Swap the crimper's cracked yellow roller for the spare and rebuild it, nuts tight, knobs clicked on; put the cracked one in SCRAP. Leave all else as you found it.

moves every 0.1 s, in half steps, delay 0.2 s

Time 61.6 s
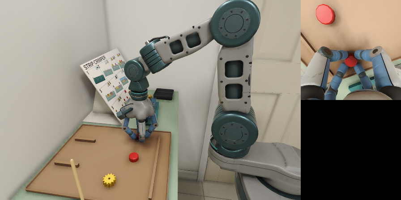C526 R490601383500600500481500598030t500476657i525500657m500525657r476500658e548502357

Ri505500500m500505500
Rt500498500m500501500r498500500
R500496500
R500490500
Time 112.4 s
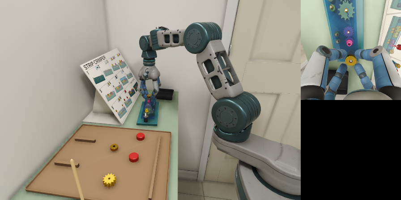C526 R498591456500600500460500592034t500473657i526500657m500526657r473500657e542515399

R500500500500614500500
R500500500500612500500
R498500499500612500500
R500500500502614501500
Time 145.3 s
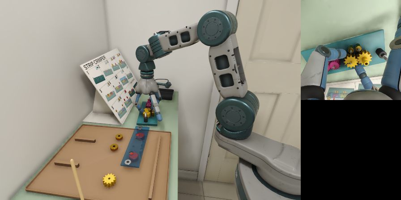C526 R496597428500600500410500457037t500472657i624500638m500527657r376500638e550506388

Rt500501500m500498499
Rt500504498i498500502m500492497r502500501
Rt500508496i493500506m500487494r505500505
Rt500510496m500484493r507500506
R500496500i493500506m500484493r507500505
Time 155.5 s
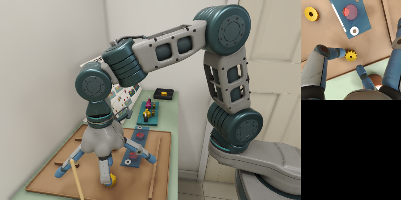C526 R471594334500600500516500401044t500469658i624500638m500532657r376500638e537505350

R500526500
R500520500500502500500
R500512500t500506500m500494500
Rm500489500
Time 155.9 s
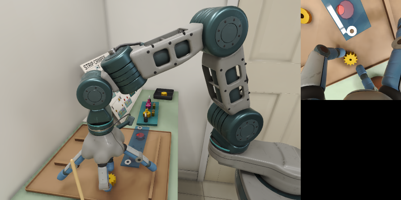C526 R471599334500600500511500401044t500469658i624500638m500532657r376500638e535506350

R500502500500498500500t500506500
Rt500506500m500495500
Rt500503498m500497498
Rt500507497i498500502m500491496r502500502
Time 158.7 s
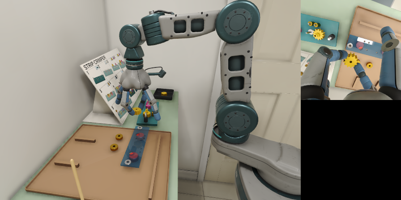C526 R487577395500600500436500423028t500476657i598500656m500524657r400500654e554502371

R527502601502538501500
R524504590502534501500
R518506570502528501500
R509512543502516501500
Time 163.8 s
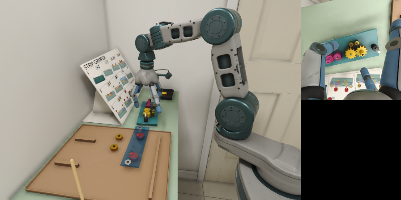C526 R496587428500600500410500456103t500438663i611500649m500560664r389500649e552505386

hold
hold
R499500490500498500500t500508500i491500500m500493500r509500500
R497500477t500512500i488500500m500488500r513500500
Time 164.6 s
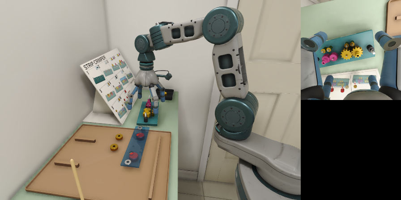C526 R495587421500600500411500454144t500419658i582500658m500582658r418500658e553503381

R485500387500490500500t500512500i489500500m500489500r512500500
R486500388498490499500t500505500i489500500m500489500r511500500
R485500387498490499500t500505500i496500500m500496500r505500500
R484504389498490499500t500503500i496500500m500496500r504500500
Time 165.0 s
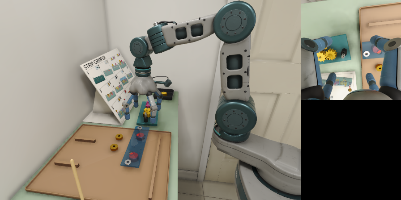C526 R492587402500600501414500449120t500432658i571500658m500571658r430500658e556502373

R486512400498490499500t500501500i499500500m500499500
R489520416498492499500t500504500i492500500m500492500r508500500
R493520442t500502500i498500500m500498500r502500500
R495516466500498500500t500507500i492500500m500492500r508500500
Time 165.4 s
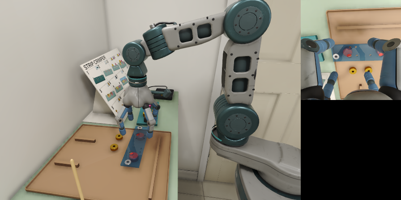C526 R489588378500600500418500442110t500437658i565500658m500565658r436500658e556501365

R497508486499498502500t500499500i501500500m500501500r497500500
Rr497500500
R502500501
hold
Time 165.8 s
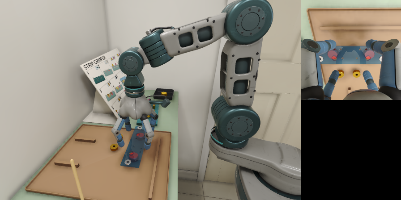C526 R488592370500600500420500441100t500441658i559500658m500560658r442500658e555501362

hold
R500504500
R500508500
R500516500
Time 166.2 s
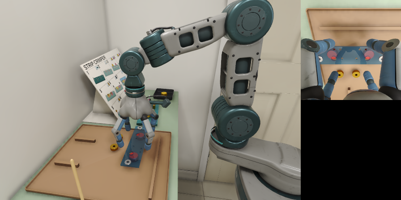C526 R488592370500600500420500440105t500438658i562500658m500562658r438500658e555501362

R500522500
R499526502
R500524500
R500518500
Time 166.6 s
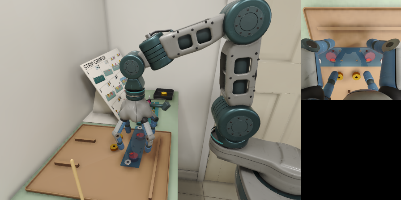C526 R488595370500600500420500440106t500438658i562500658m500562658r438500658e554501362

R500510500t500506500i495500500m500495500r506500500
Rt500512500i489500500m500489500r512500500
R500502500t500512500i489500500m500489500r512500500
Rt500506500i489500500m500489500r511500500
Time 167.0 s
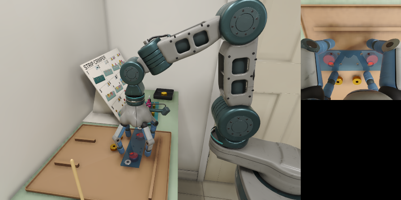C526 R488599370500600500420500440101t500441658i560500658m500560658r440500658e552501362

Rt500503499i495500499m500495499r505500499
Rt500506499i491500498m500491498r510500498
Rt500510498i486500497m500486497r516500497
Ri486500497m500486497
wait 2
R500494500
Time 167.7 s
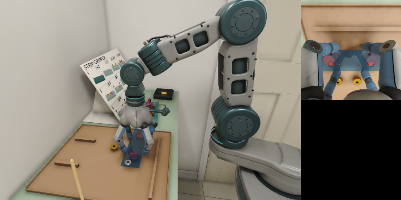C526 R488599370500600500420500440083t500450657i551500657m500551657r449500657e552502362

R500486500
R501472503
R501458510
R506448529
R509444550501498498500
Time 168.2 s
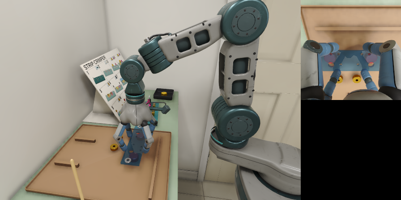C526 R488596370500600500420500440083t500450657i551500657m500551657r449500657e553501362

R513450574
R515460591500498500500
R516474604500496500500
R517486609
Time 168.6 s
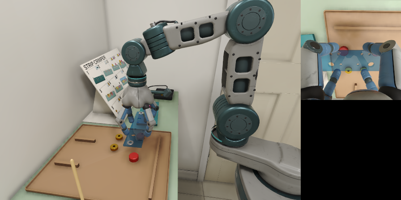C526 R490585380500600500420500440083t500450657i551500657m500551657r449500657e558501365

R517496609500498500500
R519500610500498500500
R520500609500496500500
R518500605502496501500
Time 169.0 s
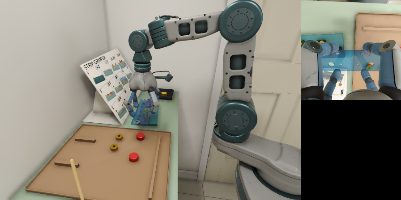C526 R493582402500600500422500438083t500450657i551500657m500551657r449500657e558502373

R515504594
R515512579502498501500
R509522555
R504526531i487499498m499487498r515499497
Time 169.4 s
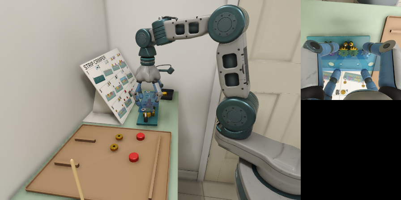C526 R497582425500600499423500436083t500450657i551500657m500551657r449500657e555504384

R501524510i487499498m499487498r515499497
R501516503i487499498m499487498r515499497
R500508500i487499498m499487498r514499498
R500502500i487498498m499487498r514498498
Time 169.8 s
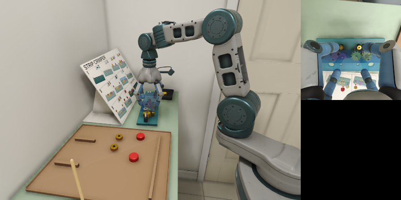C526 R499587433500600500424500435083t500450657i551500657m500551657r449500657e554505389

Ri487498498m499487498r514498498
Ri487498498m499487498r515498497
Ri487498498m499487498r515498497
R500500500i487498498m499487498r515498497
R500502500i487498498m499487498r514498497
R500508500i487498498m499487498r514498497
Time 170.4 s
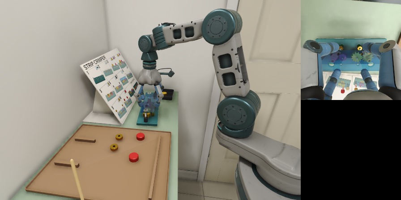C526 R499588433500600500424500435083t500450657i551500657m500551657r449500657e553505389

R501514498i487498498m499487498r514498497
R501518498i487498498m499487498r514498498
R500518500i487498498m499487498r514498498
R499516502i487498498m499487498r514498498
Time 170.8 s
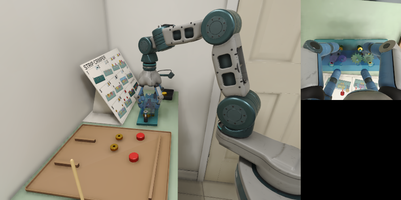C526 R499591432500600500424500435083t500450657i551500657m500551657r449500657e553506389

R502510501i487498498m499487498r515498497
R500504500i487498498m499487498r515498497
R500502500i487498498m499487498r515498497
R500500500i487498498m499487498r515498497
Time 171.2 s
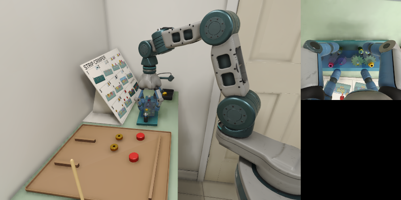C526 R499593433500600500424500435083t500450657i551500657m500551657r449500657e552506390

Ri487498498m499487498r515498497
Ri487498498m499487498r515498497
Ri487498498m499487498r515498497
R500500500i487498498m499487498r515498497
R500502500i487498498m499487498r515498497
R500504500i487498498m499487498r515498497
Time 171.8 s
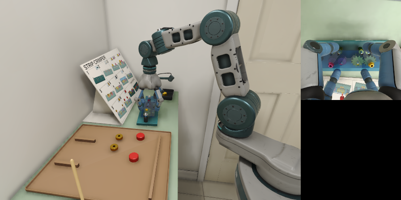C526 R499594433500600500424500435083t500450657i551500657m500551657r449500657e552506390

R500506500i487497498m499487498r515497497
R500506500i487497498m499487498r515497497
R500504500i487497498m499488498r515497497
R500502500t500506499i492498499m499492499r510498498
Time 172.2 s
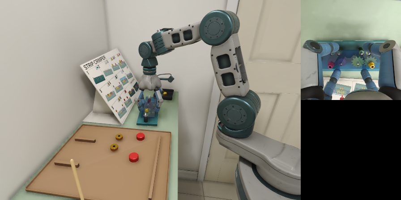C526 R499595433500600500424500435083t500450657i551500657m500551657r449500657e552506390

R500502500t500501500i498500500m500498500r502500500
R500502500t500498500i502500500m500502500r498500500
Rt500496500i503500500m500503500r497500500
Rt500494500i506500500m500506500r494500500
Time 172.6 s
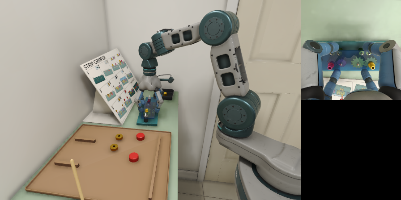C526 R499595433500600500424500435085t500449657i552500658m500552658r448500657e552506390

Rt500489500i512500500m500511500r489500500
Rt500491500i510500500
Rt500495500i506500500m500505500r495500500
Ri501500500
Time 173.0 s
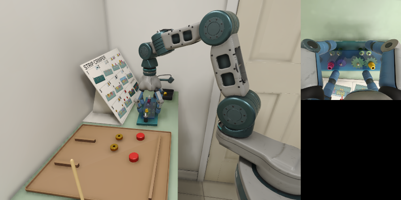C526 R499595433500600500424500435101t500440657i560500658m500560658r440500658e552506390

R500494500
R500488500
R500474500
R501462498t500507500i494500500m500494500r506500500
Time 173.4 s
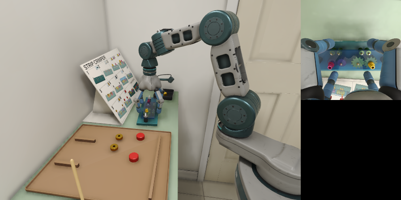C526 R499595433500600500424500435107t500437657i563500658m500563658r437500657e552506390

R499456497500498500500t500513500i488500500m500488500r512500500
R497456493t500512500i488500500m500488500r512500500
R488466481499492497500t500512500i488500500m500488500r512500500
R479478466499486497500t500512500i488500500m500488500r512500500
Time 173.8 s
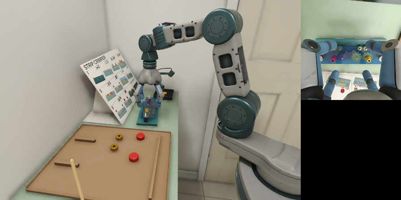C526 R499587432500600500424500435091t500446657i556500658m500556658r444500658e554505389

R465490443500480500500t500512500i488500500m500488500r512500500
R456496426500474500500t500512500i487500500m500487500r512500500
R450500413500468500500t500511500i487500500m500487500r512500500
R448502409500466500500t500501500i496500499m500496499r503500499
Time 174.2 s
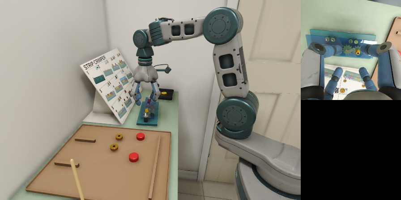C526 R493583423500600500432500427063t500460657i542500658m500542658r458500658e553505385

R448508409500466500500t500505498i491500497m500491497r509500497
R448516409500468500500t500501499i498500499m500498499r502500499
R448528412498468499500t500506499i492500498m500492498r508500498
R451534416497470501500t500507498i489500497m500489497r511500497
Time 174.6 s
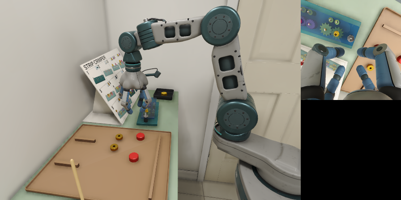C526 R482584404500600501452501412045t500468656i532500656m500532656r467500656e548504378

R456536426499472502500t500508498i487500496m500487496r513500496
R463534438499476502500t500498502i503500502m500503502r497500502
R475524457500484500500i508500504m500508504
R486514477500492500500m500509504
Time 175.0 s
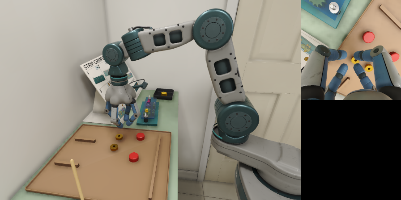C526 R472591387501600500472500404026t500475655i521500653m500521653r478500653e540506372

R495506490
Rt500499500
Ri501500500
hold
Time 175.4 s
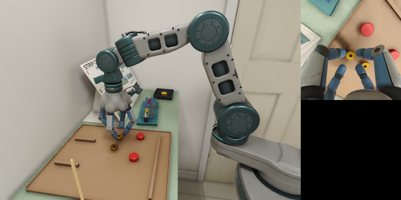C526 R469594383501600500478500403041t500470657i530500658m500530658r470500657e537507370

hold
R501500503499510502500
R499504502501520503500
R500512500502524501500
R500520500500522500500
R500526500
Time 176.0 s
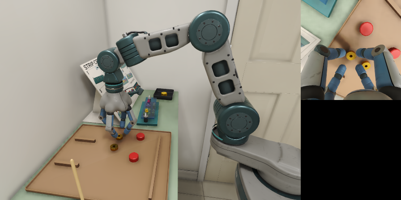C526 R469594383499600500469500405041t500469657i530500658m500530658r470500657e537507370

R500528500500504500500
R501522498500502500500
R500514500500502500500t500506500i494500500m500495500r505500501
Rt500511500i489500500r511500501
